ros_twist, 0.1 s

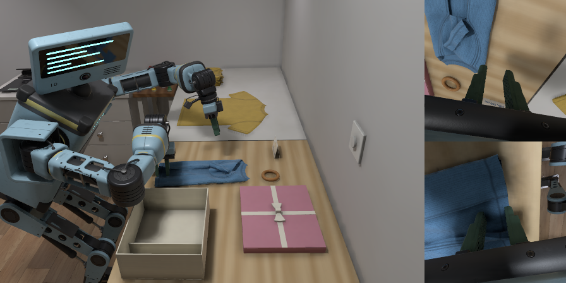R 426 -75 815, 0 -1 -100, -100 -5 0, 29. L 634 48 925, 21 -14 -97, 0 99 -14, 26. Base. Camera 694 -1177 1581, -6 87 -50, 100 4 -4

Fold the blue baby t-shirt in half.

right_twist: {linear: {x: -0.003, y: -0.004, z: 0.015}, angular: {x: -0.01, y: 0.04, z: 0.00}}
right_gripper: {position: 0.029}
left_twist: {linear: {x: 0.000, y: 0.000, z: 0.000}, angular: {x: 0.00, y: 0.00, z: 0.00}}
left_gripper: {position: 0.026}
cmd_vel: {linear: {x: 0.000, y: 0.000}, angular: {z: 0.00}}
